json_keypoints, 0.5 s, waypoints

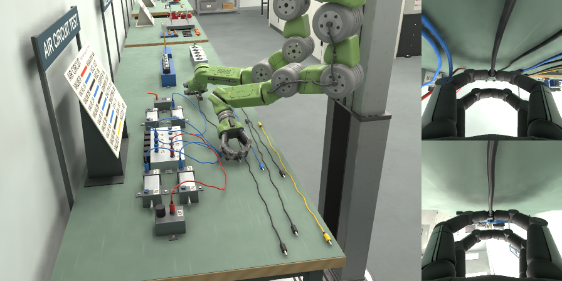R 420 -657 33, 11 -81 -57, 99 13 1, 7, tips 18 -12 130, 18 11 130, -18 5 129, -18 -5 129. L 351 95 32, -10 81 -58, -99 -12 0, 7, tips 18 12 130, 18 -12 130, -18 -5 131, -18 5 131. Base. Camera 613 1318 709, -12 -89 -44, -99 15 -4
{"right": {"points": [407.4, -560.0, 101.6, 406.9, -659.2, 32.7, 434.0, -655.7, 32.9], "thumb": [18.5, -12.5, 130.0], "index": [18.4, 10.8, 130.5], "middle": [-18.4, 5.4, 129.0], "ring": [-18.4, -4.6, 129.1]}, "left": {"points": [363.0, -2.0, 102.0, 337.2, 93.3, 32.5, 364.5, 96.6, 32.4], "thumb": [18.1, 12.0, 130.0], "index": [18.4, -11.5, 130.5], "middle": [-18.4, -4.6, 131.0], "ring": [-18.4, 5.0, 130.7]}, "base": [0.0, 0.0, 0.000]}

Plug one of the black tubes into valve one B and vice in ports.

{"right": {"points": [407.8, -560.0, 103.9, 410.8, -658.7, 35.1, 430.6, -656.2, 35.2], "thumb": [18.7, -4.3, 125.0], "index": [18.4, -3.2, 122.4], "middle": [-18.4, -5.7, 121.8], "ring": [-18.4, 6.5, 121.8]}, "left": {"points": [363.0, -2.1, 103.5, 340.7, 93.8, 34.1, 360.5, 96.3, 34.0], "thumb": [18.3, 2.9, 125.0], "index": [18.4, 2.5, 122.4], "middle": [-18.4, 10.4, 120.9], "ring": [-18.4, -10.1, 121.7]}}
